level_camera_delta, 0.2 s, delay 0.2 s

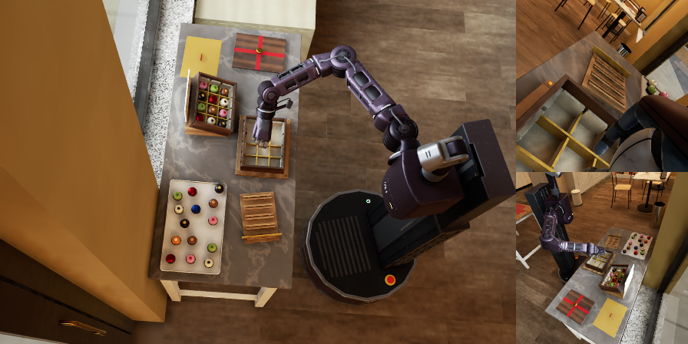R 160 1795 755, 0 100 -7, -12 -7 -99, 7, tips 13 26 105, 13 54 105, 6 36 61, -9 34 54, -18 33 48. Base. Camera 2683, 7 94 34, 100 -8 0

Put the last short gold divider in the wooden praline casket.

R498485407503495499499t500500500i500499500m500500501r500500501l500500501 B500500500
